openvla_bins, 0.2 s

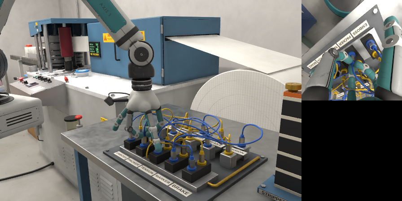R -21 110 784, 3 97 25, 76 -19 62, 9, tips 0 -11 133, 105 -34 135, 8 11 134, -8 11 134, -105 -34 136. Base. Camera 1189, -3 -97 -26

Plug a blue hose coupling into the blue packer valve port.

127 129 128 128 128 128 0 128 129 127 127 128 129 127 128 127 128 127 127 129 128 129 128 128 128
